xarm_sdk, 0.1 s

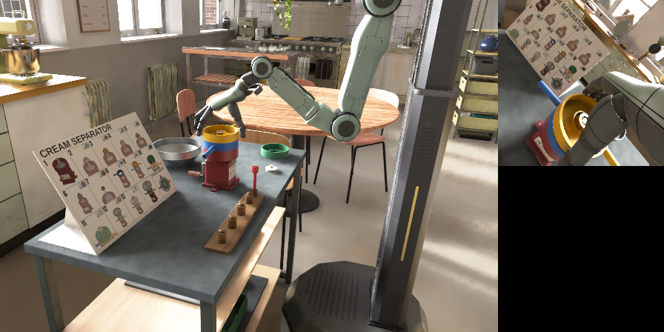R 532 153 198, 5 0 -100, 94 33 4, 115, tips 19 -19 144, 27 131 146, 5 133 145, -16 130 143. Base. Camera 64 1337 599, 27 -88 -38, -95 -30 3
arm.set_servo_cartesian([532.2, 153.3, 197.6, 177.4, 1.1, 109.1])
arm.set_gripper_position(850)
arm.move_thumb(19.0, -19.3, 144.3)
arm.move_index(26.9, 130.7, 145.8)
arm.move_middle(4.8, 133.1, 145.3)
arm.move_ring(-16.2, 130.3, 143.2)
base.move(0.0, 0.0, 0.0)

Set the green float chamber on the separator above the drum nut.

arm.set_servo_cartesian([532.0, 153.1, 197.5, 177.5, 1.1, 109.0])
arm.set_gripper_position(848)
arm.move_thumb(19.0, -23.3, 141.2)
arm.move_index(26.9, 135.7, 142.8)
arm.move_middle(4.8, 138.7, 142.2)
arm.move_ring(-16.2, 136.5, 139.1)
base.move(0.1, 0.0, 0.0)
